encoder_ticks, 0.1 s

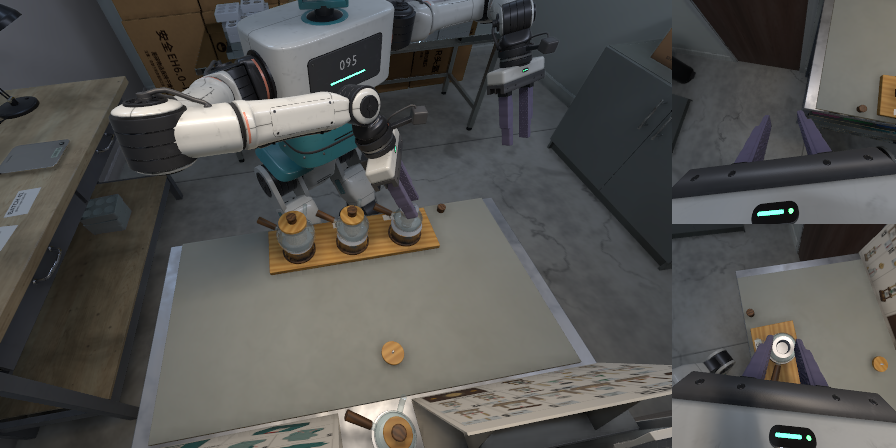R joints 115 39 -106 127 -96 59 50, 424 -48 132, 35 31 -88, 66 -75 0, 40. L joints 85 79 -70 131 -100 82 44, 440 302 148, 47 -7 -88, -15 -99 0, 49. Torso joints 230. Base. Camera 692 -431 648, -51 34 -79, 61 79 -4
3357,2488,845,3491,960,2724,2619,40,3021,2947,1250,3539,914,2977,2544,49,230,0,0,2048

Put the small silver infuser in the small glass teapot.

3358,2485,839,3490,956,2719,2623,37,3021,2947,1250,3539,914,2977,2544,49,230,0,0,2048
